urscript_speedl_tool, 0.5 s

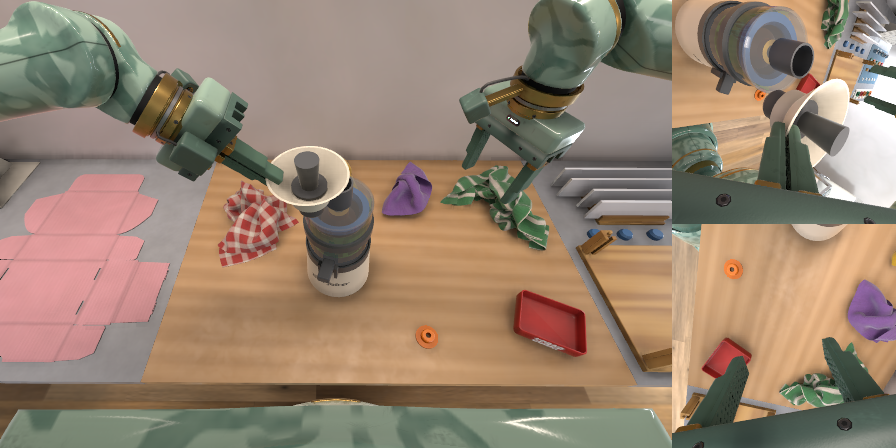R 231 320 315, -1 100 0, -48 0 88, 70. L -86 281 279, 70 72 1, 72 -70 0, 1. Base. Head 0 54. Camera 662, 0 81 58, 100 0 0

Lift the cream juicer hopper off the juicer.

speedl(in_tool([0.174, 0.117, -0.048, 0.00, 0.00, 0.50]), a=5) # right
rq_move(93) # right
speedl(in_tool([-0.107, -0.187, 0.077, 0.00, 0.00, 0.00]), a=5) # left
rq_move(255) # left
set_base([0.000, 0.000, 0.000])
set_head([0.00, 0.00])
